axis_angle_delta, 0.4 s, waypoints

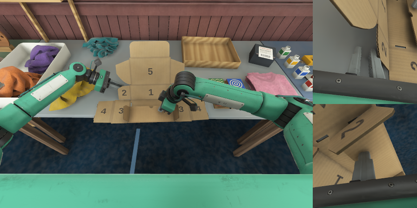R 494 -21 794, 13 36 -92, -95 30 -1, 0. L 629 185 794, 2 -85 -53, -100 -3 0, 14. Base. Head 0 54. Camera 127 0 1342, 59 0 -81, 0 -100 0

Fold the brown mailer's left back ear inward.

right position: -0.2 0.2 -1.0; rotation: 0.63 0.69 0.35 0.7
left position: -3.4 0.0 -0.2; rotation: -1.00 -0.02 0.04 2.0; gripper: 5.1
base: 0.0 0.0 0.0
